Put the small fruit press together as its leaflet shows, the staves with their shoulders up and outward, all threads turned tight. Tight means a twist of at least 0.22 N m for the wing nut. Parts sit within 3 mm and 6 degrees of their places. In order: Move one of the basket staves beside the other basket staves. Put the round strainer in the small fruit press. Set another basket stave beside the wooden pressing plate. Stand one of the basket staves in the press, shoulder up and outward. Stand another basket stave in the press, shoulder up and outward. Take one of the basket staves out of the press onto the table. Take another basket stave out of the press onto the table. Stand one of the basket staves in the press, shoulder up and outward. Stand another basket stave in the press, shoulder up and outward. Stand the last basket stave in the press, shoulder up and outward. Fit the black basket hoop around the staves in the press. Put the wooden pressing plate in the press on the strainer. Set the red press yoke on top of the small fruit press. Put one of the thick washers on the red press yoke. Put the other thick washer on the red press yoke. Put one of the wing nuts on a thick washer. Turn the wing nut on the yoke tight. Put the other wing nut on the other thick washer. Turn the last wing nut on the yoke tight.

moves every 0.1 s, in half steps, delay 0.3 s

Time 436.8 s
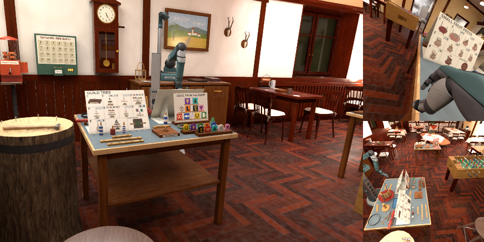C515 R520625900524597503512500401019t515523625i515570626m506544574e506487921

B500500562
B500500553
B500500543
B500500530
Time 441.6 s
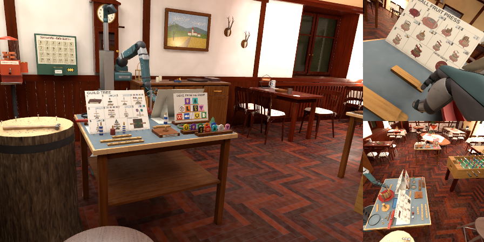C515 R455625839519598511548500412019t515523625i515570626m506544574e407492877

R506498495500500500500
R503498496
hold
hold
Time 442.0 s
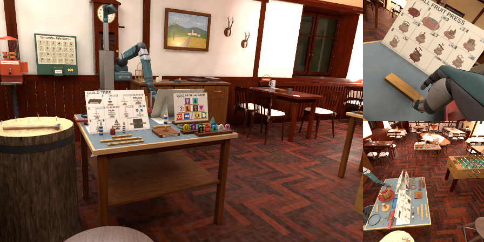C515 R460625834519598511548500412019t515523625i515570626m506544574e408493877

hold
R499520498499502498500
R500538496501504497500
R500542496501504497500
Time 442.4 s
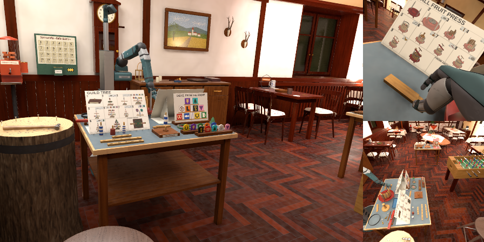C515 R460625834519598511548500412019t515523625i515570626m506544574e408493877

R500534496501504497500
R499520498
R499508498
hold
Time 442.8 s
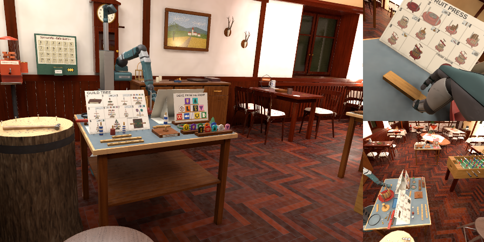C515 R460632833521597511546500411019t515523625i515570626m506544574e410500875

Rt500507500i500494500
hold
Ri500494500
Rt499507500i500493500
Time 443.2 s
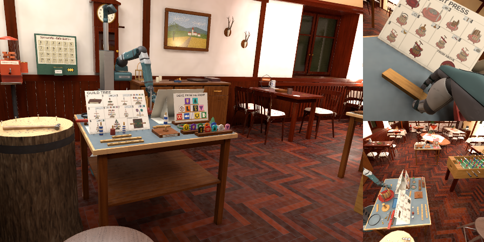C515 R460633833521597511545500411019t515523625i515570626m506544574e410501874

Rt500504499i500496499
Rm500500498
R500498500m500500497
R501490502
